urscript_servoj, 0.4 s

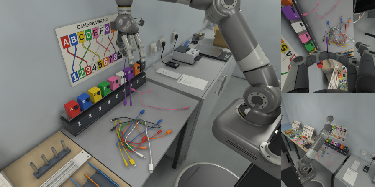R joints 7 41 63 63 -68 118 -166, 590 287 1233, -10 8 -99, -99 12 10, 0, tips 0 -12 158, 30 94 176, 0 6 160, -30 95 176. Torso joints 772. Base. Camera 1 725 1558, 59 -54 -60, -67 -75 1
servoj([0.1210, 0.7070, 1.0972, 1.0911, -1.1829, 2.0508, -2.8977])
rq_move(255)
set_thumb([0.000, -0.012, 0.158])
set_index([0.030, 0.094, 0.176])
set_middle([0.000, 0.006, 0.160])
set_ring([-0.030, 0.095, 0.176])
set_torso([0.772])
set_base([0.000, 0.000, 0.0000])

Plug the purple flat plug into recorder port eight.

set_thumb([0.000, -0.002, 0.152])
set_middle([0.000, -0.010, 0.151])
